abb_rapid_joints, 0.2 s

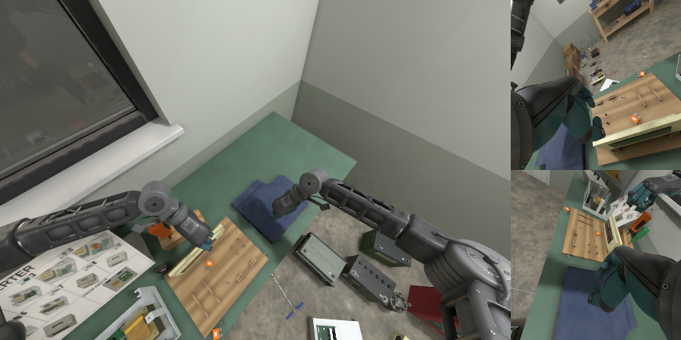R joints 67 32 -91 88 103 -66 -75, 446 -56 143, 3 -7 -100, -55 83 -8, 4, tips 18 33 107, 18 61 108, 7 43 74, -10 40 66. L joints 32 77 -54 132 102 -66 -70, 283 208 220, -1 0 -100, 39 92 0, 12, tips 17 -28 106, 17 -66 108, 7 -44 74, -10 -40 66. Torso joints 478. Base. Head 11 59. Camera 227 13 827, 51 10 -86, 20 -98 0
T_ROB_R: MoveAbsJ [67.0,32.2,-90.9,88.3,103.1,-65.9,-75.5], vmax, fine, tool0;
T_ROB_R: g_MoveTo 3.7;
T_ROB_R: Set_thumb [17.8,33.3,106.9];
T_ROB_R: Set_index [17.9,60.9,108.0];
T_ROB_R: Set_middle [6.6,43.1,73.9];
T_ROB_R: Set_ring [-9.9,40.4,65.6];
T_ROB_L: MoveAbsJ [31.7,76.6,-54.4,132.1,101.5,-65.8,-69.6], vmax, fine, tool0;
T_ROB_L: g_MoveTo 12.1;
T_ROB_L: Set_thumb [17.3,-27.9,106.1];
T_ROB_L: Set_index [17.3,-66.5,107.8];
T_ROB_L: Set_middle [6.6,-43.7,74.0];
T_ROB_L: Set_ring [-9.9,-40.1,65.8];
Set_torso [478.5];
Set_base [0.0,0.0,0.0];
Set_head [11.4,58.9];

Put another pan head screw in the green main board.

T_ROB_R: g_MoveTo 3.6;
T_ROB_R: Set_thumb [17.7,33.2,106.9];
T_ROB_R: Set_index [18.0,61.4,107.2];
T_ROB_R: Set_middle [6.6,43.2,74.1];
T_ROB_R: Set_ring [-9.9,40.3,65.2];
T_ROB_L: MoveAbsJ [27.9,72.9,-58.4,132.0,94.4,-63.7,-70.9], vmax, fine, tool0;
T_ROB_L: g_MoveTo 14.5;
T_ROB_L: Set_thumb [16.8,-26.0,106.2];
T_ROB_L: Set_index [16.8,-67.9,107.8];
T_ROB_L: Set_middle [6.6,-43.7,73.5];
T_ROB_L: Set_ring [-9.9,-40.2,65.4];
Set_base [0.0,0.1,0.0];
Set_head [11.5,58.9];
